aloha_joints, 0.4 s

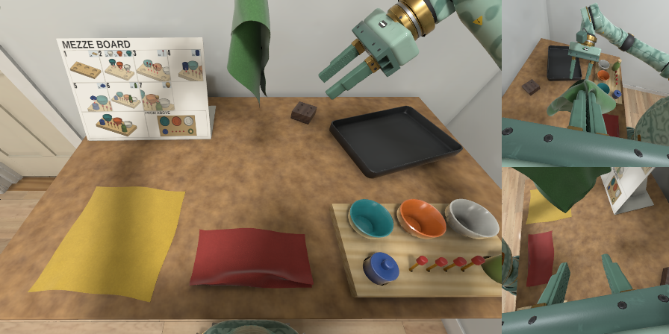R joints 88 42 -53 89 144 -108 -8, 539 -151 291, -1 66 -75, 100 2 0, 50. L joints 105 22 -44 76 146 -108 10, 526 32 482, 0 -82 -57, -100 0 0, 2. Torso joints 271. Base. Head 0 52. Camera 170 0 499, 62 0 -78, 0 -100 0
[1.830, 0.387, -0.766, 1.324, 2.547, -1.885, 0.167, 0.02, 1.544, 0.742, -0.925, 1.555, 2.518, -1.879, -0.141, 0.45, 0.271, 0.000, 0.000, 0.000, 0.001, 0.901]

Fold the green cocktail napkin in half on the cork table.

[1.790, 0.375, -0.792, 1.263, 2.542, -1.875, 0.102, 0.04, 1.506, 0.713, -0.944, 1.485, 2.502, -1.876, -0.191, 0.45, 0.312, 0.000, 0.000, 0.000, 0.001, 0.901]
